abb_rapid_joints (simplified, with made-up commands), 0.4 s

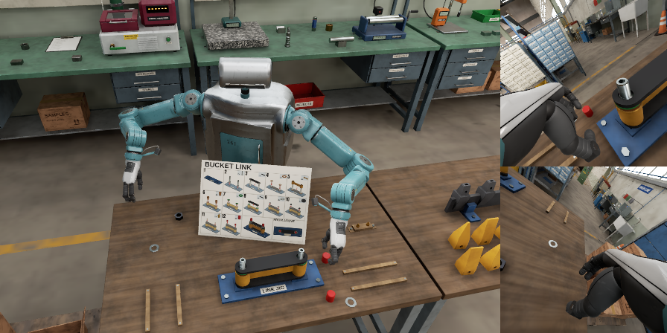R joints 57 66 -38 120 57 -77 39, 519 -316 123, 0 0 -100, 100 9 0, 57, tips 15 11 124, 24 83 126, 7 83 125. L joints 36 63 -11 100 52 -69 43, 570 454 109, 15 -20 -97, -91 -40 -6, 30, tips 16 -16 107, 16 -78 107, 7 -43 74. Torso joints 228. Base. Camera 1408 439 1118, -75 -24 -62, -31 95 2
T_ROB_R: MoveAbsJ [56.5,66.2,-38.0,120.2,56.7,-77.2,39.0], v10, fine, tool0;
T_ROB_R: g_MoveTo 57.0;
T_ROB_R: Set_thumb [14.8,10.6,124.0];
T_ROB_R: Set_index [23.6,82.6,125.8];
T_ROB_R: Set_middle [6.7,82.7,124.9];
T_ROB_L: MoveAbsJ [35.9,63.2,-10.9,100.2,52.1,-69.1,43.2], v10, fine, tool0;
T_ROB_L: g_MoveTo 29.9;
T_ROB_L: Set_thumb [15.8,-15.6,107.1];
T_ROB_L: Set_index [16.2,-77.7,107.2];
T_ROB_L: Set_middle [6.5,-43.3,73.9];
Set_torso [227.7];
Set_base [0.0,0.0,0.0];

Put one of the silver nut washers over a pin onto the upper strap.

T_ROB_R: MoveAbsJ [56.5,66.1,-38.0,120.2,56.6,-77.2,39.0], v10, fine, tool0;
T_ROB_R: Set_thumb [14.8,10.3,124.1];
T_ROB_R: Set_index [23.6,82.8,125.8];
T_ROB_R: Set_middle [6.6,83.4,125.6];
T_ROB_L: MoveAbsJ [34.6,57.6,-8.5,84.1,46.2,-59.6,48.6], v300, fine, tool0;
T_ROB_L: g_MoveTo 29.5;
T_ROB_L: Set_thumb [15.8,-16.2,106.9];
T_ROB_L: Set_index [16.3,-77.7,107.1];
T_ROB_L: Set_middle [6.6,-43.3,74.0];
